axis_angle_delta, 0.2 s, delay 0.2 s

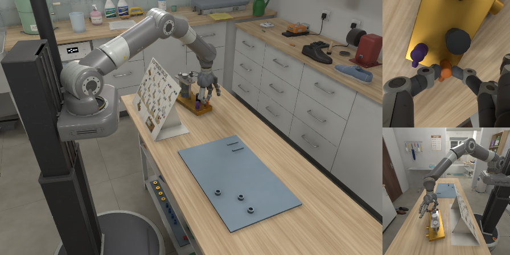R 609 443 71, 4 4 -100, 65 76 5, 14, tips 0 -20 174, 30 106 172, 0 17 176, -30 94 176. Base. Camera 268 -1061 936, 14 81 -57, 99 -17 0

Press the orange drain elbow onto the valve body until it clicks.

position: 0.1 -0.2 -0.3; rotation: -0.76 0.62 0.18 0.4; gripper: 0.0; thumb: 0.0 2.4 -1.0; index: 0.0 0.3 -0.2; middle: 0.0 -3.7 -2.0; ring: 0.0 0.0 0.0
base: 0.0 0.0 0.0
